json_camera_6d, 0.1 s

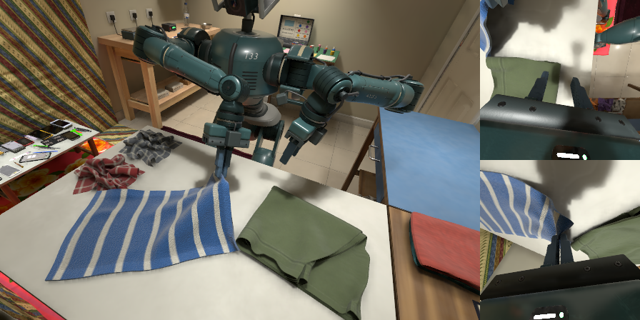R -49 32 587, -17 96 22, 87 5 49, 5. L 134 -13 613, -28 68 67, 61 -41 67, 44. Base. Camera 1275, 7 -78 -62
{"right": {"position": [-0.049, 0.032, 0.587], "rotation": [-0.463, -0.277, 0.842, 0.869, 0.046, 0.492], "gripper": 0.005}, "left": {"position": [0.134, -0.013, 0.613], "rotation": [-0.739, -0.600, 0.304, 0.613, -0.413, 0.673], "gripper": 0.044}, "base": [0.000, 0.000, 0.000]}

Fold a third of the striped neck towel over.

{"right": {"position": [-0.054, 0.019, 0.615], "rotation": [-0.477, -0.272, 0.836, 0.867, 0.011, 0.498], "gripper": 0.005}, "left": {"position": [0.129, -0.008, 0.607], "rotation": [-0.710, -0.625, 0.326, 0.646, -0.392, 0.655], "gripper": 0.044}, "base": [0.000, 0.000, 0.000]}
